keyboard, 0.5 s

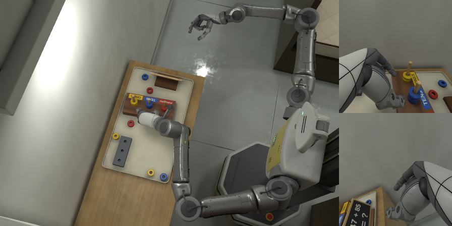R 166 1527 1043, -57 58 -59, -72 0 70, 27, tips 14 21 134, 16 81 136, 7 47 80, -11 44 71. L -68 1582 645, 2 78 62, 100 2 -5, 32, tips 13 -18 134, 16 -84 135, 7 -47 79, -11 -43 71. Camera 2517, 2 93 37, 100 -2 0

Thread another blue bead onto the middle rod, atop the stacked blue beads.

R> x1 L> a3 r40 s36 i14 l2 middle 0 0 1
